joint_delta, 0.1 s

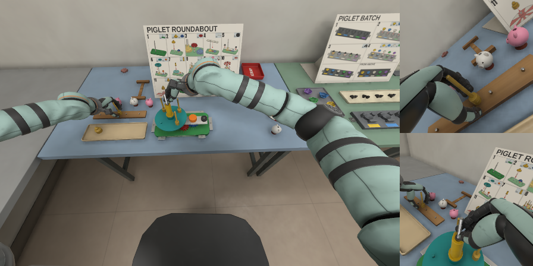R joints 79 27 -57 90 73 -63 86, 546 125 152, -18 54 -82, 94 33 1, 0, tips 9 37 102, 20 43 106, 4 42 105. L joints 62 79 -73 92 58 -34 73, 601 387 23, 12 -12 -99, -99 -13 -11, 28, tips 13 -19 104, 20 -60 105, 5 -60 105. Torso joints 193. Base. Head 1 46. Camera 171 2 518, 54 1 -84, 2 -100 0

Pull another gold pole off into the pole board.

R499498499501498500503501t505508497i498493497m501492496 L500502501503500499501500t500500500i500500500m500501499 B500500500
